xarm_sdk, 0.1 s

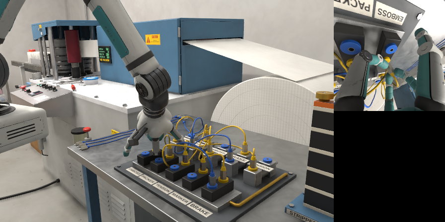R 385 -300 870, 45 30 -84, 70 47 54, 20, tips 0 -17 132, 89 -29 145, 11 14 132, -11 14 132, -90 -29 145. Base. Camera -289 -756 1189, 82 50 -26, 51 -86 -3
arm.set_servo_cartesian([385.5, -299.7, 870.2, 147.5, 0.0, 123.9])
arm.set_gripper_position(106)
arm.move_thumb(0.0, -17.4, 132.4)
arm.move_index(89.1, -28.7, 145.2)
arm.move_middle(11.1, 14.3, 131.7)
arm.move_ring(-11.2, 14.3, 132.3)
arm.move_little(-89.8, -29.5, 144.9)
base.move(0.0, 0.0, 0.0)

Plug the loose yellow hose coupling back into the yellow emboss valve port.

arm.set_servo_cartesian([383.6, -300.7, 867.6, 147.6, -0.1, 123.8])
arm.set_gripper_position(26)
arm.move_thumb(0.0, -12.6, 128.8)
arm.move_index(89.4, -28.8, 145.0)
arm.move_middle(8.1, 10.0, 129.3)
arm.move_ring(-8.0, 10.3, 129.6)
arm.move_little(-89.5, -29.5, 145.1)
base.move(0.1, -0.1, 0.0)
